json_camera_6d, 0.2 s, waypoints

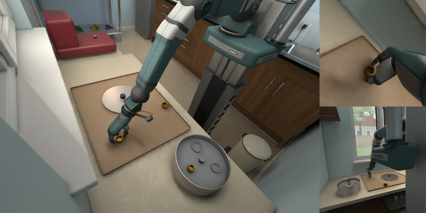R -184 144 669, -14 69 71, -77 38 -51, 24, tips 15 20 124, 15 74 126, 7 43 74. Base. Camera 626, 14 -69 -71
{"arm": {"position": [-0.184, 0.144, 0.669], "rotation": [0.619, 0.621, -0.481, -0.774, 0.376, -0.510], "gripper": 0.024, "thumb": [0.015, 0.020, 0.124], "index": [0.015, 0.074, 0.126], "middle": [0.007, 0.043, 0.074]}, "base": [0.000, 0.000, 0.000]}

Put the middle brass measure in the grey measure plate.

{"arm": {"position": [-0.184, 0.144, 0.669], "rotation": [0.628, 0.616, -0.476, -0.766, 0.384, -0.515], "gripper": 0.001, "thumb": [0.015, 0.028, 0.124], "index": [0.015, 0.064, 0.126], "middle": [0.007, 0.043, 0.074]}, "base": [0.000, 0.000, 0.001]}
